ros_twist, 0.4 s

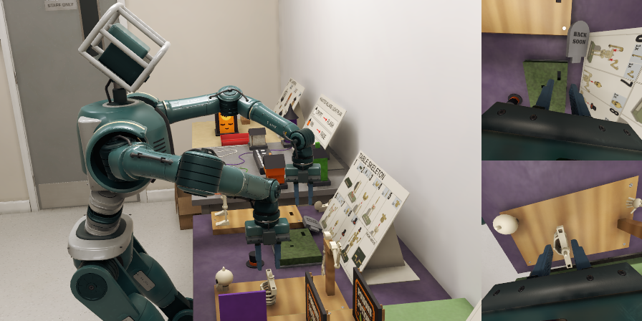R 399 -254 98, 0 0 -100, 100 0 0, 36. L 564 86 131, 0 0 -100, 98 -20 0, 31. Base. Camera 250 -1497 775, 7 95 -30, 99 -9 -5

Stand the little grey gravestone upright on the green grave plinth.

right_twist: {linear: {x: 0.000, y: 0.000, z: 0.000}, angular: {x: 0.00, y: 0.00, z: 0.00}}
right_gripper: {position: 0.036}
left_twist: {linear: {x: 0.025, y: 0.047, z: -0.019}, angular: {x: 0.00, y: 0.00, z: -0.70}}
left_gripper: {position: 0.084}
cmd_vel: {linear: {x: 0.000, y: 0.000}, angular: {z: 0.000}}
